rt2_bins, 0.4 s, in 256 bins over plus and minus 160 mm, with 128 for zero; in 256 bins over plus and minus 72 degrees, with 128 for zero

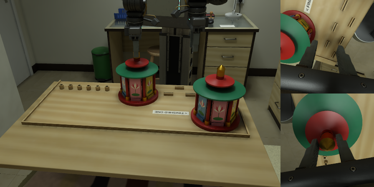R 549 14 219, 0 -1 -100, 93 37 0, 36. L 508 249 258, 0 0 -100, -91 -43 0, 40. Base. Camera 1472 455 595, -79 -37 -49, -40 91 -4

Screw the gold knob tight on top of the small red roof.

0 128 128 128 129 128 201 171 128 128 128 128 128 128 162 128 128 128
